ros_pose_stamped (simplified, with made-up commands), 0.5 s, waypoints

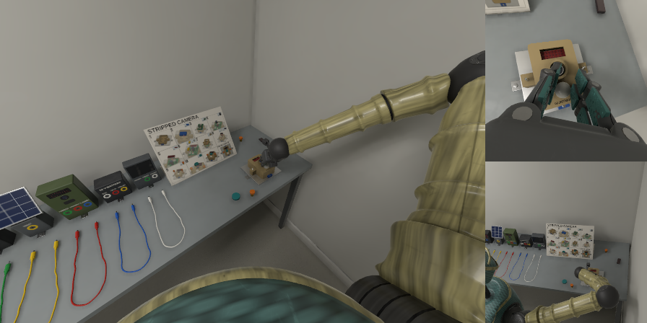R 715 -294 86, 59 -6 -80, -9 -100 1, 28. Base. Head -14 42. Camera 128 -20 653, 72 -18 -67, -24 -97 0
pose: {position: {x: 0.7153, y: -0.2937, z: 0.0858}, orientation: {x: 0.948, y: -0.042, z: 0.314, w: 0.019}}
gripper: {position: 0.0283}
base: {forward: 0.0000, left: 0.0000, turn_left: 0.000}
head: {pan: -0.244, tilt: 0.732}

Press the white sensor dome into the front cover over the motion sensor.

pose: {position: {x: 0.7152, y: -0.2939, z: 0.0670}, orientation: {x: 0.949, y: -0.043, z: 0.311, w: 0.014}}
gripper: {position: 0.0182}
base: {forward: 0.0000, left: 0.0000, turn_left: 0.001}
